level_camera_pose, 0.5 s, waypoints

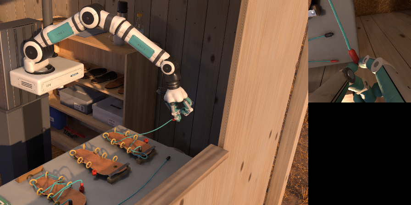R 170 793 1533, 26 96 -8, 96 -27 -11, 37, tips 0 25 106, 10 -3 148, 16 22 108, -16 22 108, -8 -6 147. Base. Camera 975, 3 43 90, 100 -7 0
R542698633526596492596473489037t500500500i500500500m500500500r500500500l500500500 B500500500

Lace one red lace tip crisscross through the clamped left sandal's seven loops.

R548696632526596493596473490036t500500501i496501498m500499500l503500499
